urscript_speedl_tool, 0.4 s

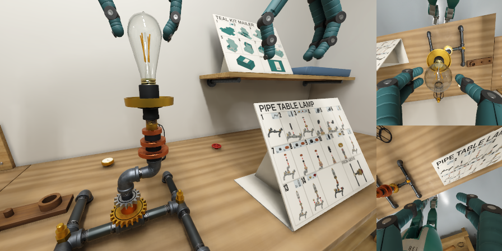R 193 -61 290, 0 100 0, 100 0 2, 66, tips 0 -42 146, 12 41 147, -12 41 147. L -74 -90 268, 1 100 1, -98 1 -18, 62, tips 0 40 145, 12 -39 147, -12 -39 146. Base. Head -4 16. Camera 311, 0 28 96, 100 0 0

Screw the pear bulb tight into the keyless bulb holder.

speedl(in_tool([0.000, 0.000, 0.000, 0.00, 0.00, 0.00]), a=5) # right
rq_move(121) # right
set_thumb([0.000, 0.000, 0.000]) # right
set_index([0.000, 0.000, 0.000]) # right
set_middle([0.000, 0.000, 0.000]) # right
speedl(in_tool([0.001, 0.000, 0.000, -0.02, -0.02, -2.03]), a=5) # left
rq_move(129) # left
set_thumb([0.000, 0.000, 0.000]) # left
set_index([0.000, 0.000, 0.000]) # left
set_middle([0.000, 0.000, 0.000]) # left
set_base([0.000, 0.000, 0.000])
set_head([0.00, 0.00])
